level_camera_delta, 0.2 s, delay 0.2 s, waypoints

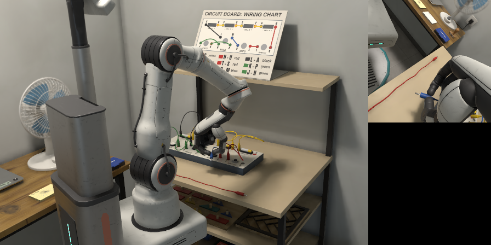R 81 673 1468, 12 99 3, -94 11 34, 0, tips 24 52 155, 26 77 157, 9 64 89, -14 61 80, -31 59 72. Camera 1519, -2 34 94, 100 5 0

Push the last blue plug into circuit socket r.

R485470520525537495501t501509496i501491496m500500501r499500500l501500500
